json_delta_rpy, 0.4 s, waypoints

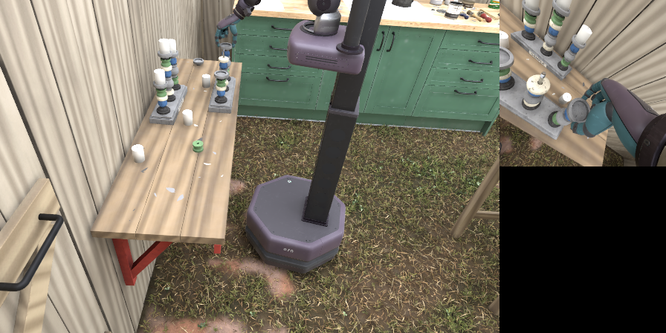R 474 -165 1010, 0 1 -100, 94 33 0, 34, tips 15 12 124, 15 78 125, 6 44 64, -10 41 57, -22 41 52. Base. Camera -2 1367 1625, 16 -75 -64, -97 -25 6

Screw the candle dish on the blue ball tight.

{"arm": {"position": {"x": -1.5, "y": -0.8, "z": -1.5}, "rotation": {"roll": -0.3, "pitch": 0.0, "yaw": -58.9}, "grip": 0.20, "thumb": {"thumb_x": 0.8, "thumb_y": 17.4, "thumb_z": -2.0}, "index": {"index_x": 2.0, "index_y": -18.5, "index_z": -3.0}, "middle": {"middle_x": 0.0, "middle_y": 0.8, "middle_z": -1.1}, "ring": {"ring_x": -1.0, "ring_y": 1.2, "ring_z": -1.1}, "little": {"little_x": 0.2, "little_y": 0.4, "little_z": -0.9}}, "base": {"forward": 0.1, "left": -0.1, "turn_left": 0.0}}
